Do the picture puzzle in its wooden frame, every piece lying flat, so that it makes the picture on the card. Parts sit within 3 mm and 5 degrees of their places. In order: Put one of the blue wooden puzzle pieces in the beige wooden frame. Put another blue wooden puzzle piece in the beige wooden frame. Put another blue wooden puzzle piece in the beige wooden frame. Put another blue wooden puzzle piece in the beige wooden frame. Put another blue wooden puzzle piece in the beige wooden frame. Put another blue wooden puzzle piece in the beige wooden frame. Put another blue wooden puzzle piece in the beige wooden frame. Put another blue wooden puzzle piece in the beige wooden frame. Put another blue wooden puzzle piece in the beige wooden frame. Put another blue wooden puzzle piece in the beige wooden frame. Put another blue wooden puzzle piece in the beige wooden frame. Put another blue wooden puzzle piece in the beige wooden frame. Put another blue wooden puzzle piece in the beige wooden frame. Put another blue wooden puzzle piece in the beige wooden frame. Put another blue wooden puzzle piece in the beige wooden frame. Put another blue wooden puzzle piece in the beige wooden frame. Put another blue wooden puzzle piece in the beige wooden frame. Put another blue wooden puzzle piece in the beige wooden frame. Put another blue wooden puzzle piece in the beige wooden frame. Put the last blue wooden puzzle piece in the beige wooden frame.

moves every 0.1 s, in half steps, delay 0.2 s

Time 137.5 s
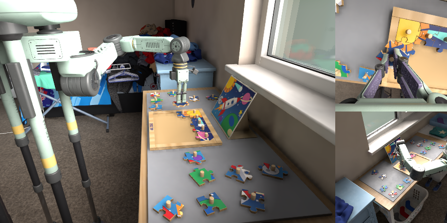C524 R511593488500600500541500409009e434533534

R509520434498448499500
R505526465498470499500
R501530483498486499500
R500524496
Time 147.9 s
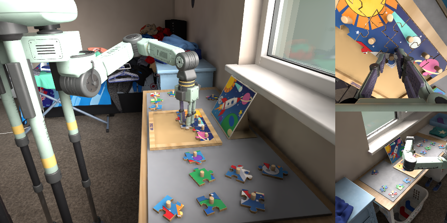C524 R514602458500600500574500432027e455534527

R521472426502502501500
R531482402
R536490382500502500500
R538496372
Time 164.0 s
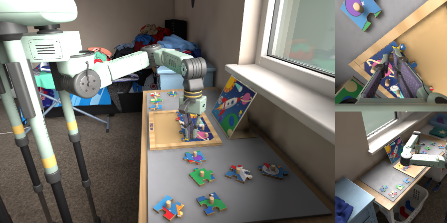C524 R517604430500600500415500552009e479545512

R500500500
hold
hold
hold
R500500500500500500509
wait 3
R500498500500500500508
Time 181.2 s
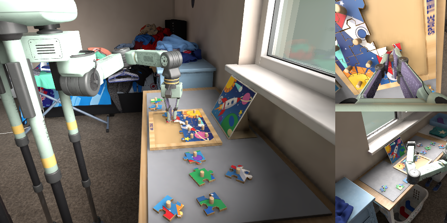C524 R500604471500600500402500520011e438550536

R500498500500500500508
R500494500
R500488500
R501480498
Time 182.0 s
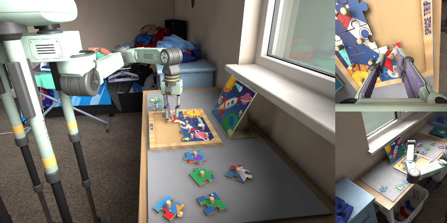C524 R500599469500600500402500520026e440547535

R546476416
R556484394500496500500e613480438
R560494387500494500500
R561498385500494500500
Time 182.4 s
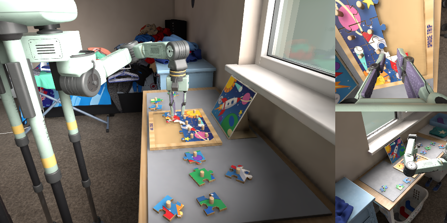C524 R509592454500600500402500518026e461541525

R561500385499494497500
R562500383499494497500
R562502381499494497500
R561504385499494497500
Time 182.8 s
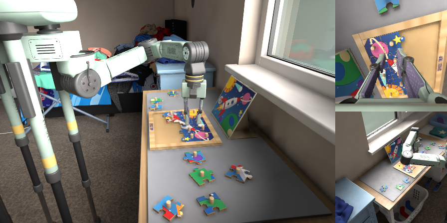C524 R520592432499600500401499514026e478538511

R563506386499494497500
R563514386498494499500
R560518391499496497500
R550520407499496497500
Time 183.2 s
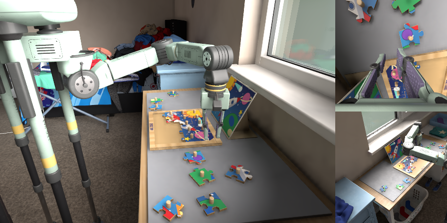C524 R534592407499600500400499509026e494537488

R541518427
R527516451
R516512475
R508506493
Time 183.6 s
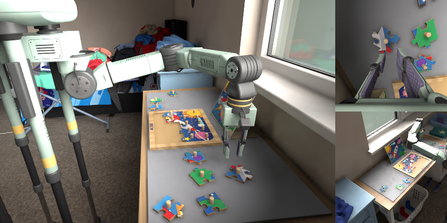C524 R544596386499600500400499506026e502540465

hold
hold
R501508494
R500518487500498500496
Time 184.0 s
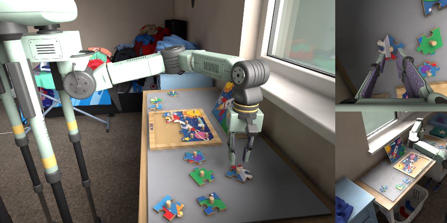C524 R547597383500600500400500506026e503541462

R501528485
R501532489500500500494
R500528496
R501518498500500500488
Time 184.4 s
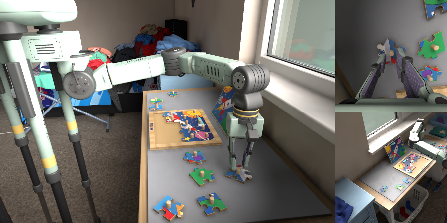C524 R547601381500600500400500506022e503542460

R500508500
hold
hold
hold
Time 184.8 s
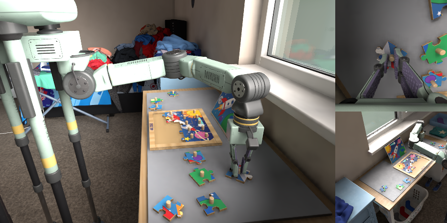C524 R547605380500600500400500506010e503545459

R500500500500500500497
hold
R500496500
R500490500
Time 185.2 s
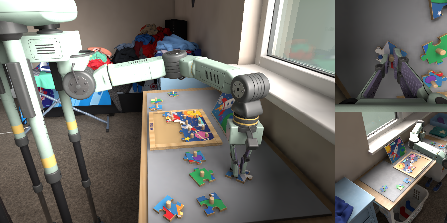C524 R547605380500600500400500506009e503545459

R500478500
R498468504
R490462517500496500500
R479458535500492500500
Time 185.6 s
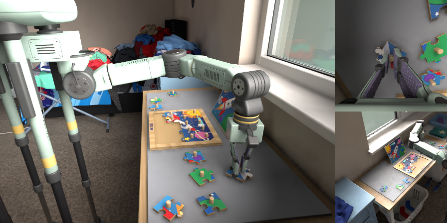C524 R547603380500600500400500506009e503543459

R465458561500488500500
R452464583500482500500
R442476601500476500500e464486609
R436484609501472503500
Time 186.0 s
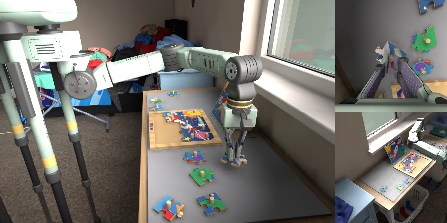C524 R541593390501600500400501499009e499537474

R432494616501468503500
R432498616501464503500
R431500618501462503500
R433500614501464503500
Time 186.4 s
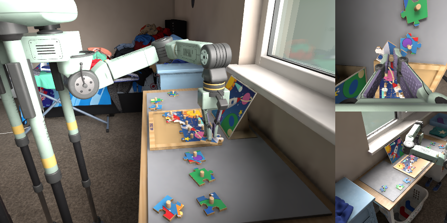C524 R527590413501600500403501477009e487534499

R432502616501466503500
R433504614501470503500
R438512604501476503500
R448520588499480502500
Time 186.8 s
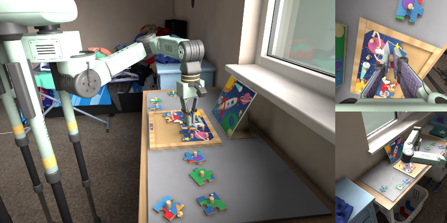C524 R512590438501600500412501453009e465534520

R463528564499486502500
R476534542501490503500
R489534519
R497530507
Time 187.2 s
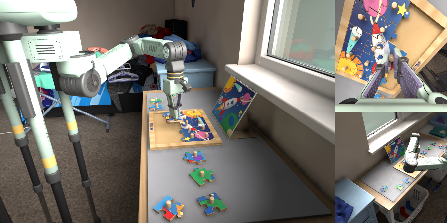C524 R502594454501600499418500442009e451537529

R499520502
R500512500
R500506500
hold
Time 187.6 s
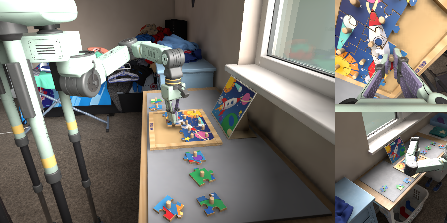C524 R501601457500600500420500440009e449539531

hold
hold
R500500500501498498500
R502504501501496498500
R502506501e501510503
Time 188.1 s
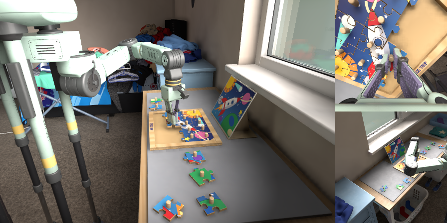C524 R501601457500600500420500440009e449540531

R500510500
R500510500
R500514500
R500514500
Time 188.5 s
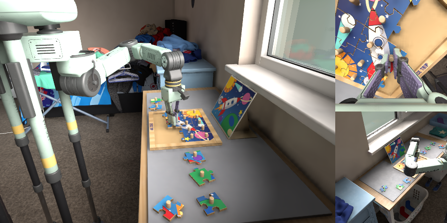C524 R501602457501600501421501439009e449541531

hold
hold
hold
hold
R500502500500500500509
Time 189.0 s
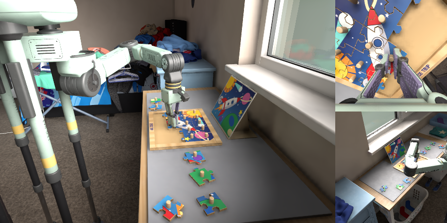C524 R501604457500600500421501439009e450542531

hold
hold
hold
hold
hold
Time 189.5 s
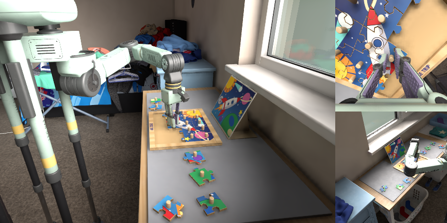C524 R501604457500600501421501439019e450542531

R500496500500500500508
R500492500
R499486502
R499476506500498500500
R501470522
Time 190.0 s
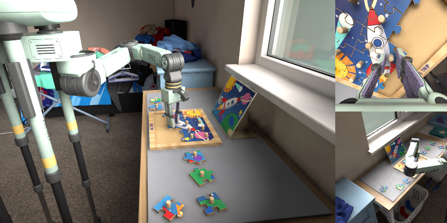C524 R501603457500600500421501439026e450541531

R501468545500498500500
R501472573500496500500
R499482601499494502500
R499492619499490502500
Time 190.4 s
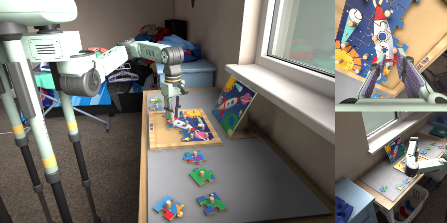C524 R501597462501600500422501438026e445539533

R500496628500490500500
R500498632501488498500
R500500637502488501500
R499502634502488501500
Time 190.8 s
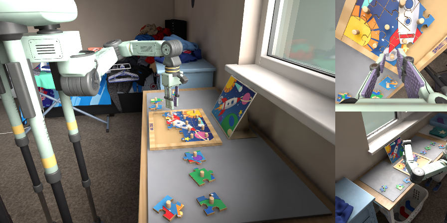C524 R501595486500600499425500433026e426541538

R500502637502486501500
R500502637503486499500
R501504635503488499500
R501506635502488501500
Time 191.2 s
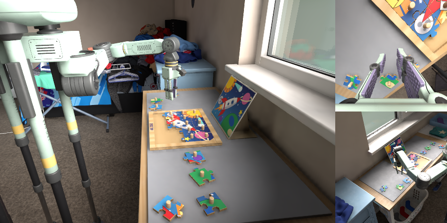C524 R500595519500600499433499426026e412544539

R501506633502488501500
R503506625503490499500
R503508607503494499500
R502508580503496499500
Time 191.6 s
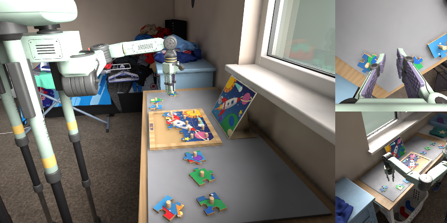C524 R500596548500600499440499420026e411546539

R502506552503496499500
R502502528
R504500511
hold
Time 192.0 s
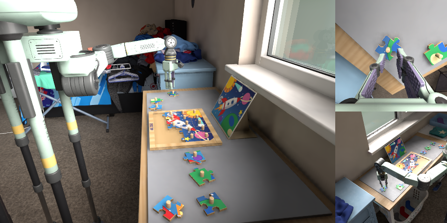C524 R499597563500600499443499418026e413546539

hold
R500500500
R504504497
R510512493
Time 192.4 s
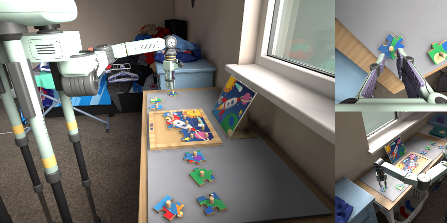C524 R500597565500600500443500418026e414546539

R513524491500500500496e508518502
R511532492e510522502
R507532494500500500494
R504524497
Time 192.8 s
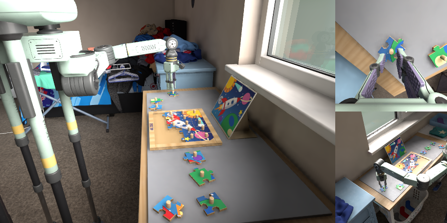C524 R501600564500600500443500418025e415548539

R500512500500500500488
R500504500
hold
hold
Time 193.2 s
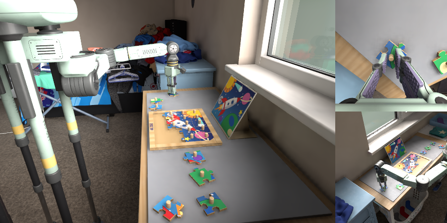C524 R502605563500600500443500418013e415551539

hold
R500500500500500500497
R500494500500500500497
R500484500
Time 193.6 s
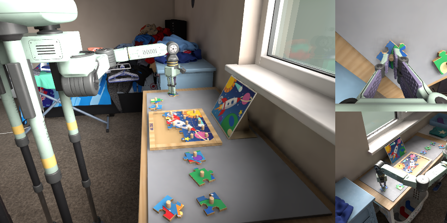C524 R502605563500600500443500418010e415551539

R501466498
R501448494
R498450475
R500464449500502500500
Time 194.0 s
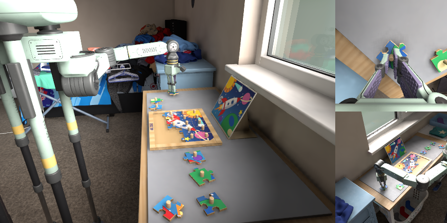C524 R503601563500600500443500418009e415549539

R500482420500504500500
R500494392500504500500
R498500373499504502500
R499500367499506502500
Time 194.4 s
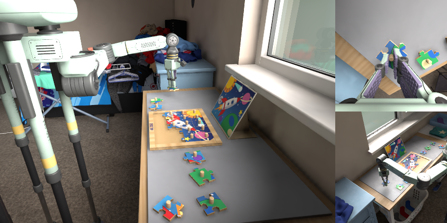C524 R503593549501600501441501419009e413544539

R498500362497508501500
R500500359497508501500e526502501
R500500363498508499500
R499502360498508499500
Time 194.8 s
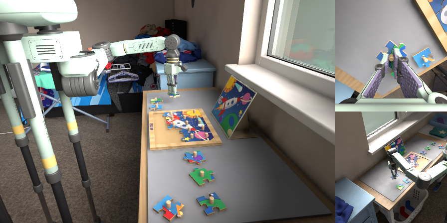C524 R502593520500600501437501422009e415543539

R498502362497508501500
R498500358497508501500
R499500360499508502500
R500500359497508501500
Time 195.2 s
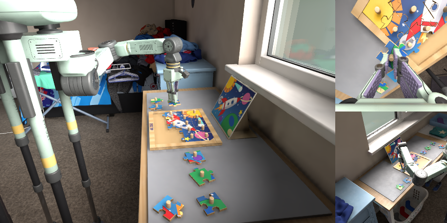C524 R502593494500600501433501425009e424541538

R500500363498506499500
R499500369498504499500
R500500387497504501500
R500502410497504501500
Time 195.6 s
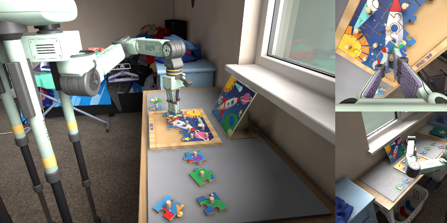C524 R502593464500600501429501429009e444536532

R500510443
R500526471
R501536489
R501532498
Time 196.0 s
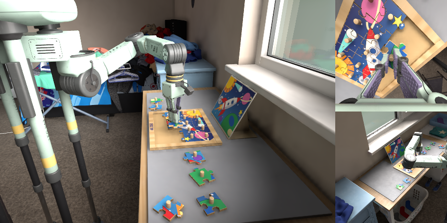C524 R502594444500600501428501431009e460533524

R500522500
hold
hold
hold
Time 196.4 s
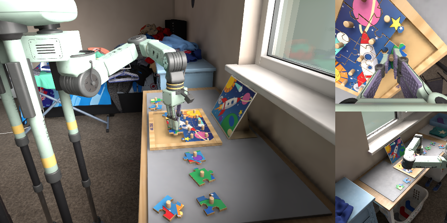C524 R502601443500600500428500431009e462536523

R500502500
R499504502500498500500
R499506502
R500508500
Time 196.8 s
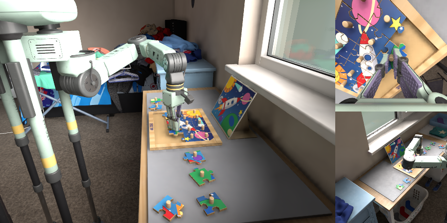C524 R502601443500600500428500430009e462536524

R500510500
R500510500
R500508500
hold
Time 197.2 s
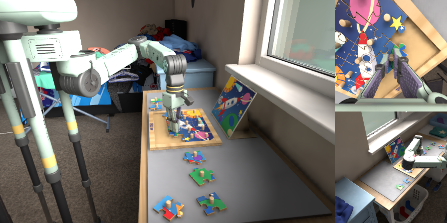C524 R502603443500600500428500430009e462537524

hold
R500502500500500500509
hold
R500502500
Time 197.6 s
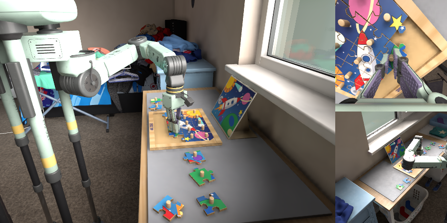C524 R502604443500600500428500430010e462537524

hold
R500498500500500500508
R500492500
R501482498
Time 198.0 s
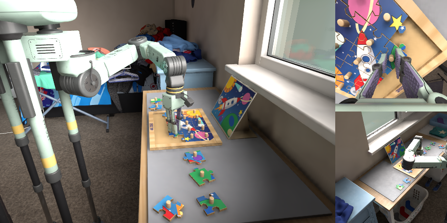C524 R502604443500600500428500430019e462537524

R503474495
R505470480500498500500
R506468459500494500500
R513474431500492500500
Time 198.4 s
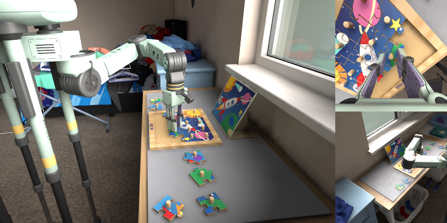C524 R503599441500600500429500430026e463534522

R519484403500488500500e579484426
R520494386500484500500
R522496373500482500500
R523498371498480499500
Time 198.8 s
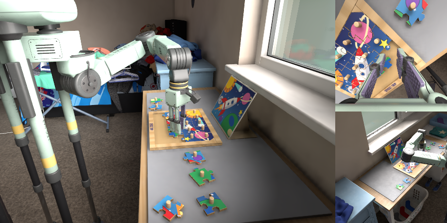C524 R506595422500600500435500424026e478530507

R524500370498478499500
R523502371498478499500
R523502371499478497500
R524504368499478497500
